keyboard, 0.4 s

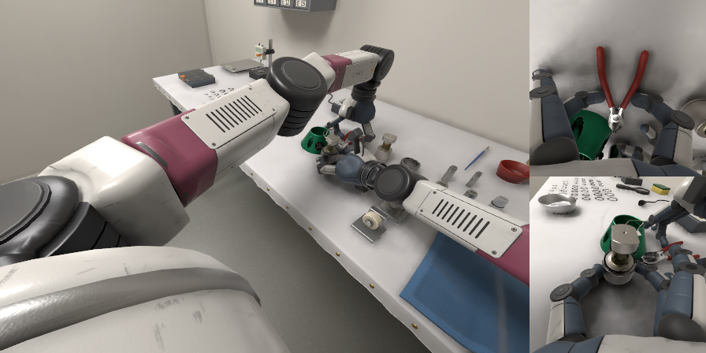R 182 365 495, -30 35 89, 90 -20 38, 40, tips 0 -29 144, 23 78 145, 0 29 146, -23 78 145. L 266 383 599, 0 100 4, 68 3 -74, 33, tips 0 27 129, 23 -95 136, 0 -24 130, -23 -96 135. Camera 384, 0 66 75, 100 0 0

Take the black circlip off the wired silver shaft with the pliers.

R> x14 L> r6 x15
